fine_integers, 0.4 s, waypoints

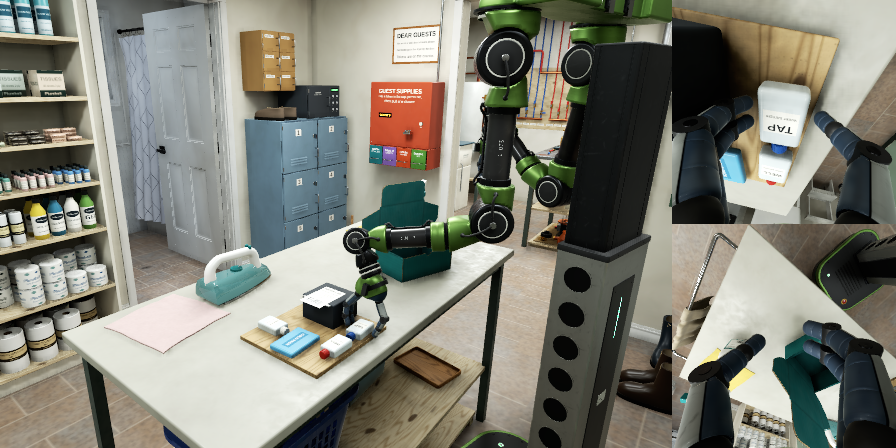R 460 -320 326, 0 0 -100, -82 57 0, 40, tips 0 -29 146, 12 28 146, -12 28 146. L 282 445 34, 9 18 -98, -95 -28 -14, 65, tips 0 42 146, 12 -41 147, -12 -40 147. Base. Camera -554 1192 671, 75 -59 -29, -61 -79 0
46041,-31982,32568,14537,-27794,-2,4017,0,-2900,14564,1151,2827,14641,-1152,2827,14641,28227,44514,3427,-23631,17572,473,6548,0,4198,14556,1151,-4073,14654,-1152,-4045,14681,0,0,0

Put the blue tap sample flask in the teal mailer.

46057,-31962,32569,14533,-27787,-17,4042,0,-2868,14598,1152,2847,14640,-1152,2848,14640,28229,44523,3430,-23634,17572,471,5168,0,3425,14559,1151,-3321,14656,-1152,-3293,14684,18,-11,1
